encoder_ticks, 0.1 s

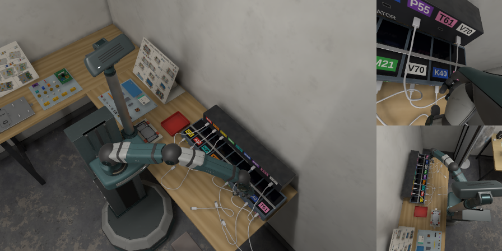R joints -39 66 50 52 -15, 577 430 118, -21 -38 -90, 55 72 -43, 18, tips 17 24 106, 17 70 108, 7 44 74. Torso joints 711. Base. Camera 919 -151 1703, -46 34 -82, 64 77 -3
1601,2798,2619,2638,1874,18,17,24,106,17,70,108,7,44,74,711,0,0,2048

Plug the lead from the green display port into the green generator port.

1605,2839,2554,2790,1671,17,17,24,106,17,70,108,7,44,73,711,0,0,2048
